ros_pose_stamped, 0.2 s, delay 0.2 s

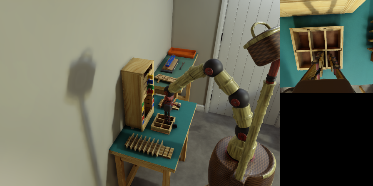R 600 -26 35, 0 0 -100, 28 -96 0, 19. Base. Camera -131 1192 1268, 53 -64 -56, -78 -62 -3
pose: {position: {x: 0.5998, y: -0.0261, z: 0.0354}, orientation: {x: -0.990, y: -0.142, z: 0.002, w: 0.002}}
gripper: {position: 0.0189}
base: {forward: 0.0000, left: 0.0000, turn_left: 0.000}

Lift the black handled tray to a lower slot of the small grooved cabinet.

pose: {position: {x: 0.6001, y: -0.0260, z: 0.0448}, orientation: {x: -0.990, y: -0.142, z: 0.001, w: 0.002}}
gripper: {position: 0.0190}
base: {forward: -0.0002, left: 0.0002, turn_left: 0.000}
